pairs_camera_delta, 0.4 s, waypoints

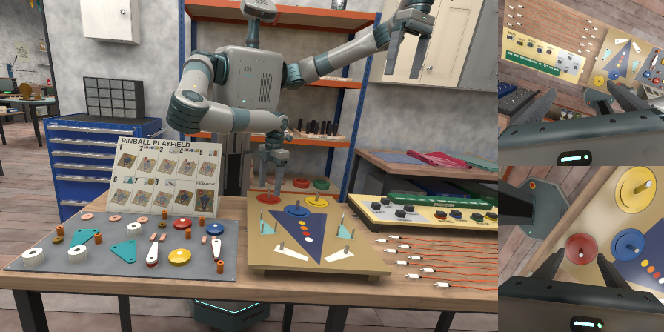R 79 89 966, -7 95 30, 55 29 -78, 82. L 488 -296 786, -7 95 30, -87 9 -48, 128. Base. Camera 452, 7 -95 -30

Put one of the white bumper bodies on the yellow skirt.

R: position x=-119 y=-10 z=-113 rotation rx=+0.0 ry=-0.1 rz=+0.1 | L: position x=-1 y=+0 z=+0 | base forward=+0 left=+0 turn_left=+0.0
